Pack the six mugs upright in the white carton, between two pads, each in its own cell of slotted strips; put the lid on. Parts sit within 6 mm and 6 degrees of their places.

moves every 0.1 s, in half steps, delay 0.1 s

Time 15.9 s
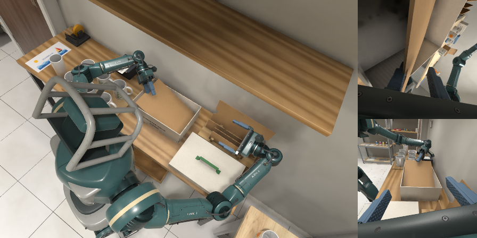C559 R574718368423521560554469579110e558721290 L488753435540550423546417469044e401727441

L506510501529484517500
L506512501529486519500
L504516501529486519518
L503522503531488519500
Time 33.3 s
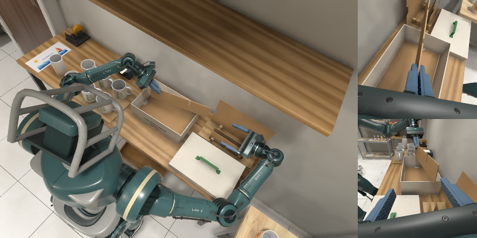C559 R577722368426530560553473580086e563721285 L497734428569567473463500407002e392725422

R524550503471506481460 L439520527500498500500
R524550503471504481460 L461530518
R524552501469504481460 L482542508
R524550501471506481464 L496550507502506502500
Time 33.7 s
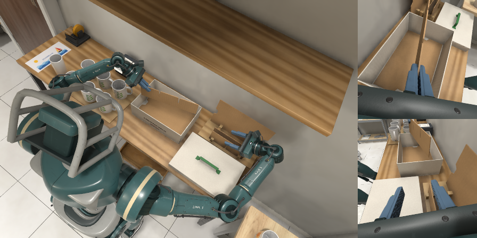C559 R582733368433552553554484583050e564718289 L485739434570567474465500406002e380727421

R524548501471506483500 L504552511502512502500
R524546501473504484500 L509556514500516500500
R522542501475504484500 L511560517500520500500
R516530500480504487500 L508560518500522500500
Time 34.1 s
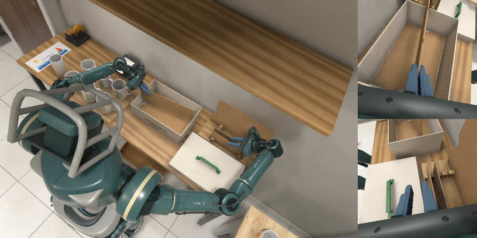C559 R588745369444572541556496583014e565716295 L486752436567567467456500410002e385731419

R511518498488502491500 L508556518502520500500
R504510499 L506544512502512500500
L503532505
L500524502
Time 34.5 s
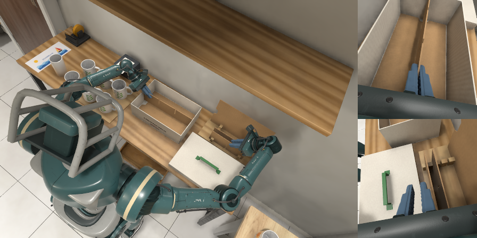C559 R590749369449578536557500582014e565716296 L487763439562567460445501417002e391733419

L500520502500500500500
L500510500
hold
hold
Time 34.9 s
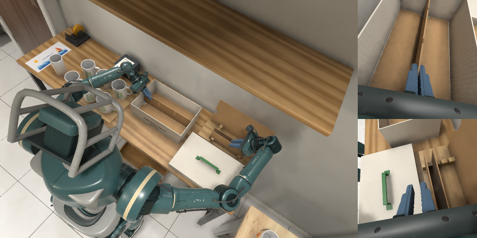C559 R590749369449578536557500582014e565716296 L487766439562567460445501417002e391734418

hold
R499510514
R495522530
R492532543
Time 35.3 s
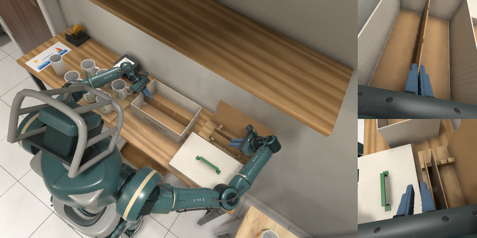C559 R589750371449578536557500582014e565716298 L487766439562567460445501417002e391734418

R489538549
R486538542502500500500
R483534529
R482532518
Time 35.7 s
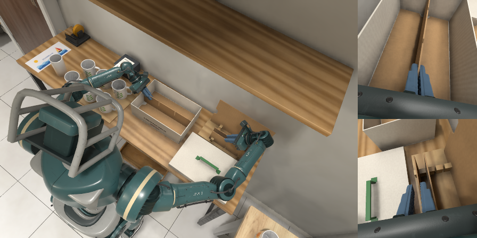C559 R587758380448577536557499582014e563718306 L487766439562567460445501417002e391734418

R480532516
R482526514
R486520509
R491512504
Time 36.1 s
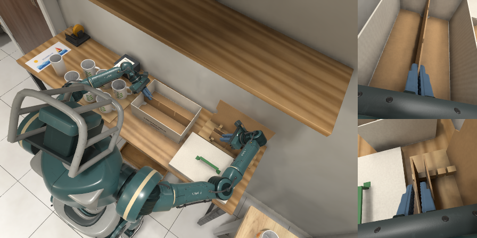C559 R583764383448578536557499582014e562722307 L487766439562567460445501417002e391734418

hold
hold
R502500500500500500486
hold
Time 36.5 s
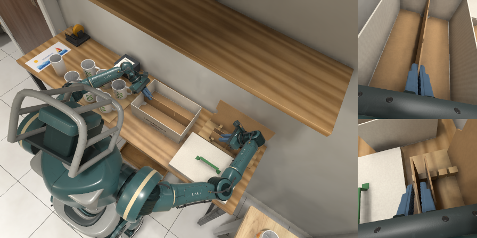C559 R582765383448577536557499582014e561723307 L487766439562567460445501417002e391734418

hold
hold
hold
hold
R498476498
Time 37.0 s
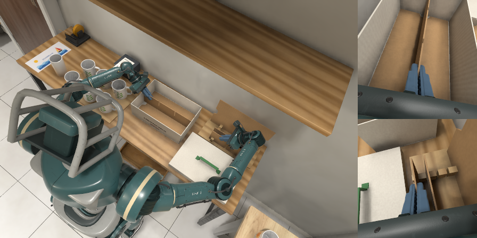C559 R582765384448577536557499582002e561723307 L487766439562567460445501417002e391734418

R498450498
R500424498
R498406498
R497396497
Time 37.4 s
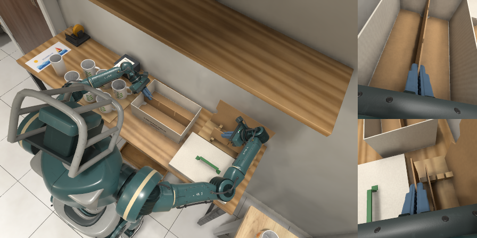C559 R582750383448578536557499582002e563717305 L487766439562567460445501417002e391734418

R491396502500504500500
R469414518500514500500
R443440536500526500500
R428472547500534500500
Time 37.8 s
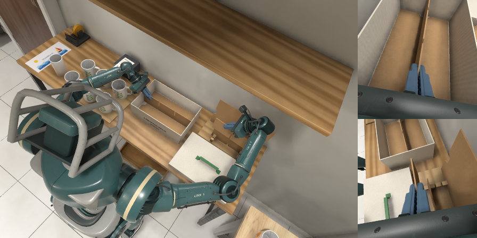C559 R577732385452578540563499578002e565713304 L487766439562567460445501417002e391734418

R423492552502536500500
R425502551502536502500
R430502548500538502500
R437502545500538500500
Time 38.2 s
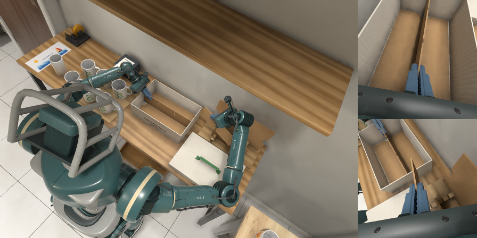C559 R561730396464578552582499558002e565716300 L487766439562567460445501417002e391734418

R439502542502538500500
R444502539502538500500
R449500536500538500500
R451500534500538500500
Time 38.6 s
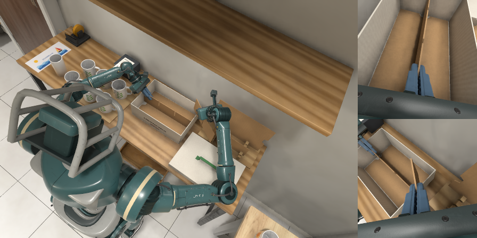C559 R548731405481577560595499532002e564717303 L487766439562567460445501417002e391734418

R451500534500540500500
R452500532500538500500
R452500532500538500500
R452500532500538500500
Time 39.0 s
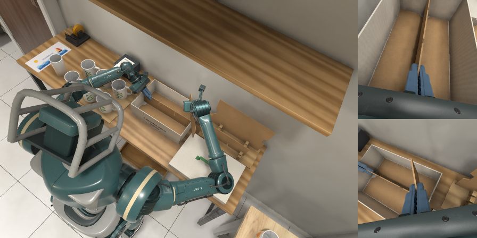C559 R536731414501577563600499500002e561719315 L487766439562567460445501417002e391734418

R452502532500538500500
R452500530500538500500
R457500525500534500500
R467500519500526500500
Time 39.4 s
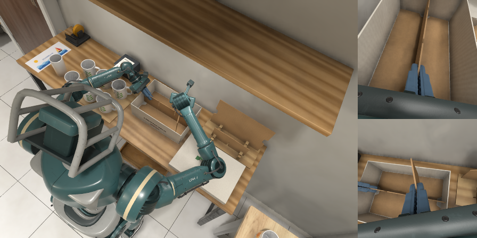C559 R526731420518577561596499473002e554719330 L487766439562567460445501417002e391734418

R478500514500516500500
R488500506502508500500
R498500502
hold
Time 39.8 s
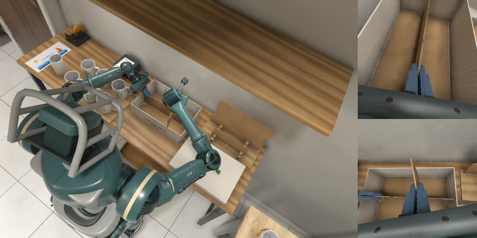C559 R523731422523577560594499465002e551719334 L487766439562567460445501417002e391734418

hold
R503512515498500502500 L498502500500502500500
R504524530 L498500498
R506532536500500500500 L498500498
R507532534
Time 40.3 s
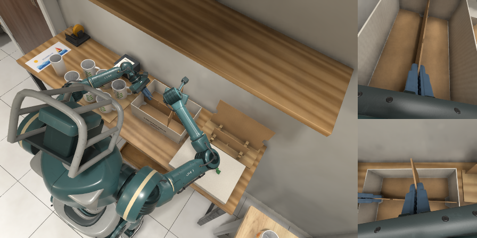C559 R523734426522578559594499465002e549720336 L487766439562567459444501417002e391734418

R503536521
R503540507500504498500
R505540497500512500500
R507536495500520500500
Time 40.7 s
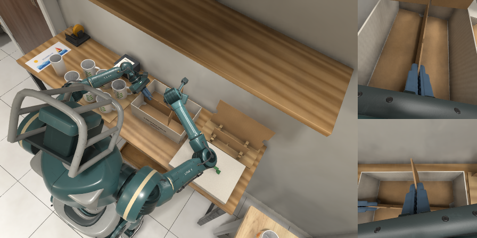C559 R524742430524577559593499464002e548723336 L487766439562567459444501417002e391734418

R509536496500526500500
R509538496500526500500
R509538496500518500500
R505534497500508500500
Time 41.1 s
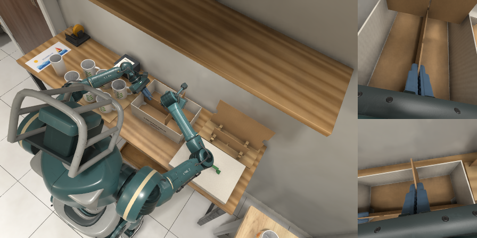C559 R526750429533577554586499448002e545727337 L487766439562567459444501417002e391734418

R500534498
R500534500
R500536500
R500538500
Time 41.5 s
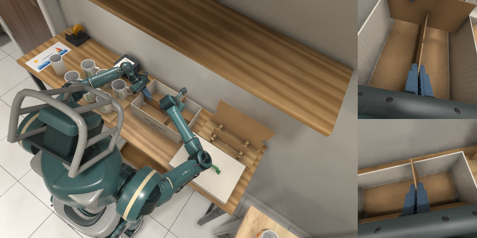C559 R527757429535577553584499445002e544730336 L487766439562567459444501417002e391734418

R500532500
R500524500
R500512500
hold
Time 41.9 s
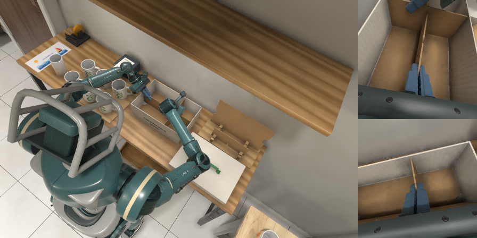C559 R527765429535577553584499445002e543733335 L487766439562567459444501417002e391734418

R500500500
hold
R500500500500502500512 L500500500500500500512
hold
hold
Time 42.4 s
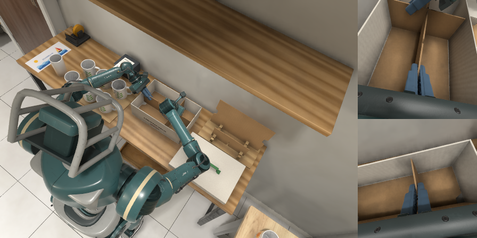C559 R527765429535577552583499445009e543733335 L487766439562567459444501417007e391734418

hold
hold
hold
R500476500 L492482506
R502452498500498500500 L481462512
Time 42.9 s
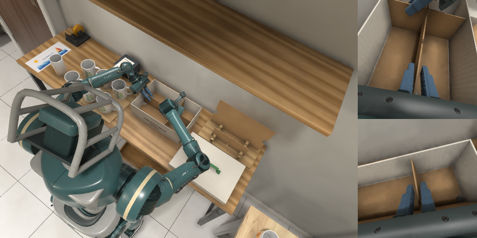C559 R527765429535578552583499445014e543733335 L487766439562567459444501417014e391734418

R512432492500492500500 L469440520
R522428484500486500500 L456430523500498500514
R539452472500476500500 L435440526500490502500
R549484464500466500500 L416462526500482502500
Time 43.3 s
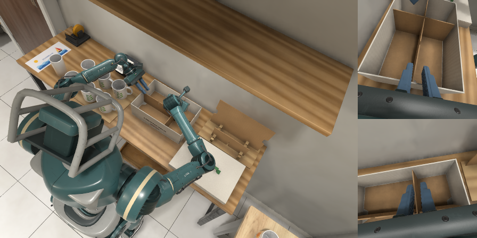C559 R532750425530577556589499454014e550727330 L476752445563568461447501415028e382728420

R556500459500462500500 L406478526500478502500
R557500457500462500500 L402484525500478502500
R555500457500462500500 L402486525500478502500
R555500457502462500500 L404488526500478502500
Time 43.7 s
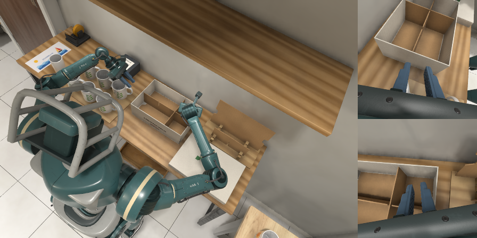C559 R544750416513577562598499481014e560724312 L455748450567569473462500407028e362725416

R557500455502462500500 L402486527500478502500
R555498457500462500500 L404486526500478502500
R555498455500460500500 L402486527500478502500
R555500455500462500500 L402488525500478502500
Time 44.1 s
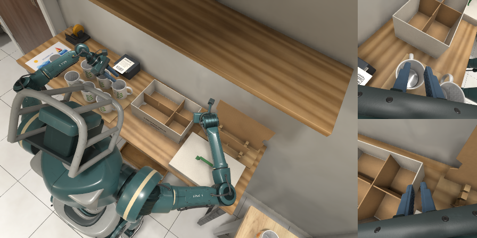C559 R556749406494577564599499510014e564719297 L434745456570569485479500402028e346718409

R558500453500462500500 L400486527500476502500
R553500455500462500500 L402486525500478502500
R555500455500460500500 L402486527500478502500
R555498455500460500500 L402486525500478502500
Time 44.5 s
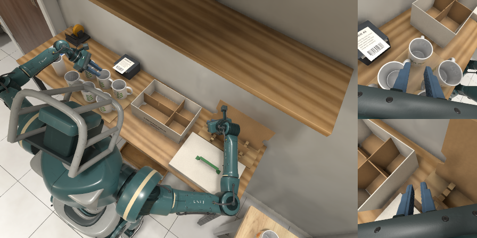C559 R567749397479577560594499535014e565718292 L414742461571570496494499400028e335710402

R556498453500462500500 L402488525500478502500
R556500453500462500500 L400486527500478502500
R556498453500460500500 L400486527500476502500
R556500453500460500500 L400486527502476502500
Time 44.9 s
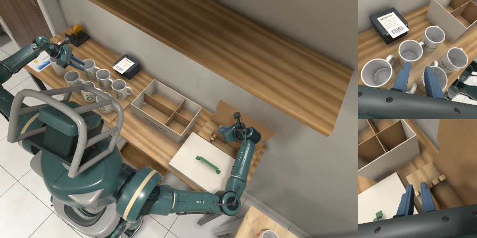C559 R579749387462576552580499560014e565716292 L393739467570571508512499401028e327696394

R553500455500464498500 L400488525502478502500
R549500456500466498500 L400488527500478502500
R538500468500474500500 L406488526500478502500
R525500479500484500500 L413488522500480502500
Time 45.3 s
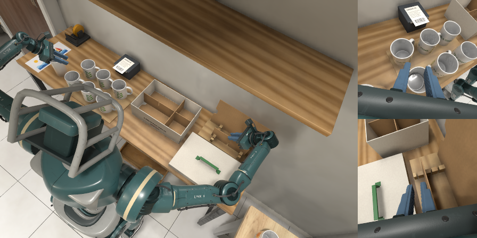C559 R590748377449576541561498579014e565714301 L371736473567572520529500404028e325686388

R512500490498492498500 L433490516500484502500
L457494511500490502500
L478498505
R500502500500500500500
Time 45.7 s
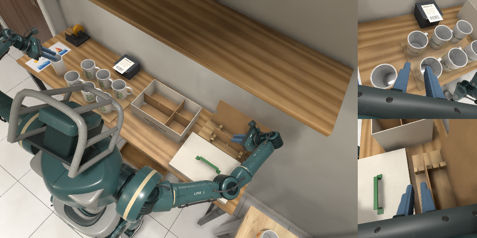C559 R593748375448576538557498582014e565712306 L358734476564572527539500408028e324683387

hold
hold
R496514518
R494530536
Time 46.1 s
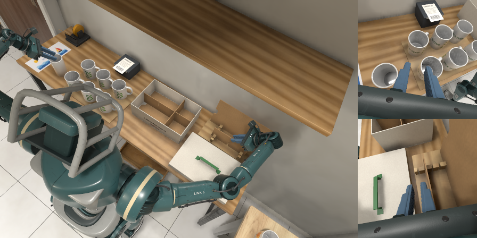C559 R592750377447576538557498582014e564712307 L358734476564573526539500408028e324683387

R492540545498500500500
R488546546
R481544537
R478540524
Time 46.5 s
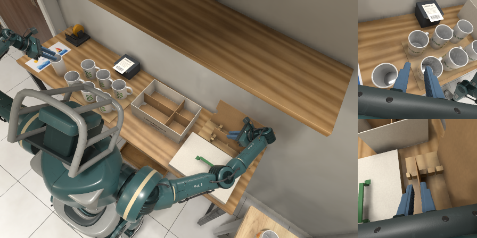C559 R590758385447576537557499582014e562713316 L358735476563573526539500408028e324683387

R478534516
R480528514
R490516510
R497504503
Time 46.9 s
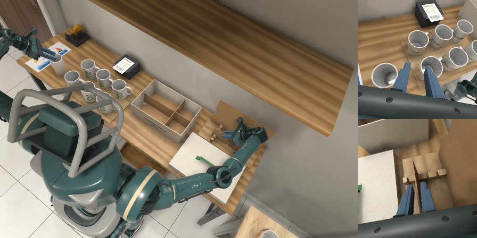C559 R586765389448577537557499582014e560717317 L358735476563573526539500408028e324683387

hold
R500500498500502500486
hold
hold
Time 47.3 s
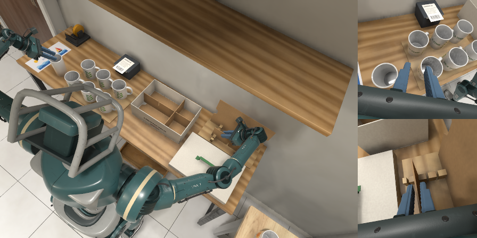C559 R586765389448577538558499582004e560718316 L358735476564573526539500408028e324683387

hold
hold
hold
R500478500
R500452500
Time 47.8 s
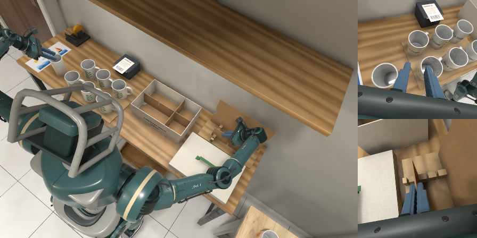C559 R586763389448577538558499582002e561717316 L358735476563573526539500408028e324683387

R498426498
R499410496
R497400497
R492398500
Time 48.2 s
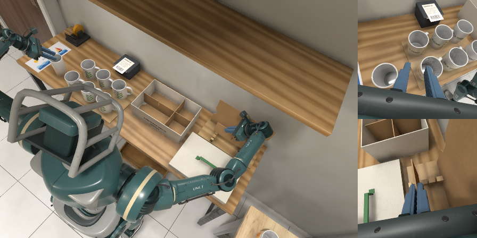C559 R586747388448577538558499582002e563713313 L358735476564573526539500408028e324683387

R470414514500508500500
R448434529500518500500
R427466541500524502500
R415488549502528502500
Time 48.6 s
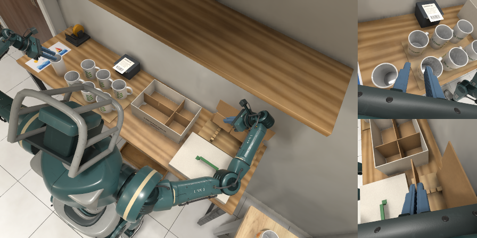C559 R575730394453577543567499575002e565709308 L358735476564573526539500408028e324683387

R411500552502530500500
R411502552500530500500
R413502550500532502500
R414502553502534502500
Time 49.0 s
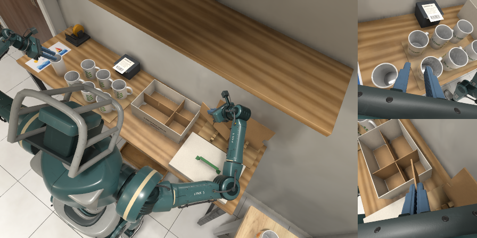C559 R558730404462577552580499560002e565712305 L358735476564573526539500408028e324683387

R415504551502536500500
R422502546500536500500
R424500545500538500500
R429500541500538500500
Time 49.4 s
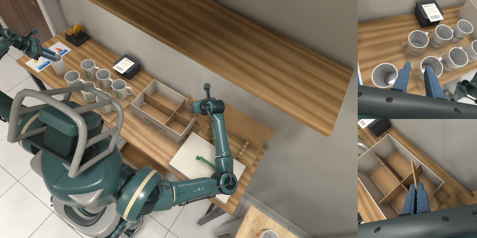C559 R540731414478576560593499536002e563714310 L358735476563573526539500408028e324683387

R432500540502536500500
R432502540502538500500
R432500540500538500500
R432500538500536500500
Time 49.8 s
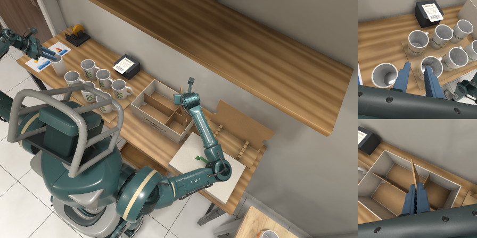C559 R525731423495576565600499509002e559714322 L358735476563573526539500408028e324683387

R432502538500536500500
R434500538500538500500
R437500535500536500500
R442500530500532500500
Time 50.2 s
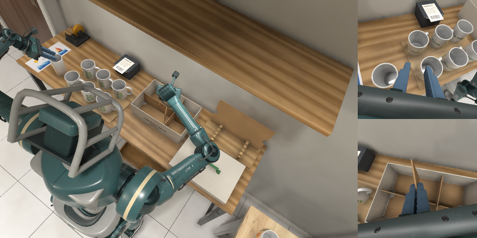C559 R510731432513576564598499481002e549713339 L358735476563573526539500408028e324683387

R456502523500524500500
R470502516500516500500
R486500507
hold
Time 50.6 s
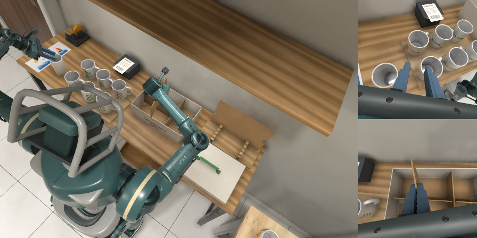C559 R501731436523576561594499465002e538712351 L358735476563573526539500408028e324683387

R500500500
hold
hold
hold
R503510515
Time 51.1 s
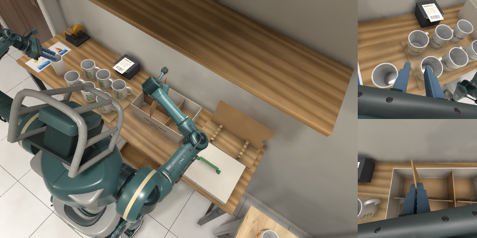C559 R501731436523576561594499466002e537712351 L358735476564573526539500408028e324683387

R506522530
R504528538
R504530536502500498500
R503536523502502500500
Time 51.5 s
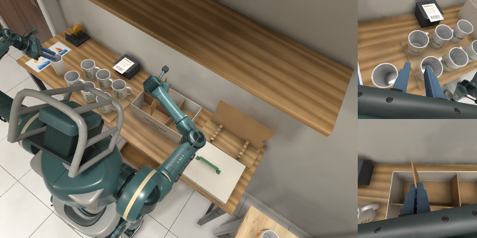C559 R502736443523576561594499466002e535713353 L358735476564573526539500408028e324683387

R502540509502504500500
R504540499502512500500
R509536496500520500500
R512536494500524500500
